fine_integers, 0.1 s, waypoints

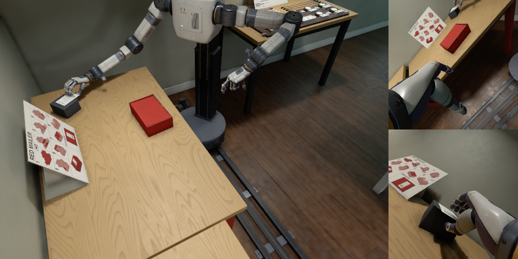R 722 -500 78, 82 -1 -57, 57 -1 82, 39, tips 15 20 125, 21 74 125, 4 73 125, -13 74 122, -27 77 110. L 374 402 197, 0 0 -100, -64 76 0, 96, tips 15 12 123, 23 -102 126, 6 -106 126, -10 -41 66, -21 -39 59. Base. Camera 1479 773 1041, -62 -35 -71, -48 88 -1
72190,-50017,7820,16499,16352,8524,3856,1494,1990,12464,2115,7374,12513,412,7318,12539,-1275,7409,12188,-2734,7655,10961,37431,40210,19697,-10775,29484,-12,9600,1502,1233,12292,2349,-10161,12562,645,-10642,12554,-969,-4065,6605,-2093,-3872,5946,0,0,0

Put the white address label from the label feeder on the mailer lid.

72126,-50045,7842,16503,16348,8523,3246,1494,2590,12464,2115,6974,12513,412,6818,12539,-1275,6809,12188,-2734,7355,10961,37434,40208,19698,-10751,29485,-39,9600,1498,1208,12324,2377,-10573,12401,638,-10656,12587,-974,-4069,6531,-2146,-3875,5854,11,20,-2
